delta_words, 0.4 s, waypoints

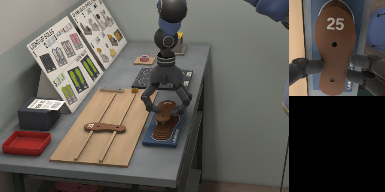R 57 717 1467, 0 100 0, 98 0 -20, 40, tips 0 -33 159, 15 31 160, -15 27 160. Camera 789, -1 41 91, 100 3 0

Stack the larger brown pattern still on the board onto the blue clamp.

R down 2 near 2 tipaway 1 ccw 1 tipleft 3 close 14t500503499i500498499m500497499
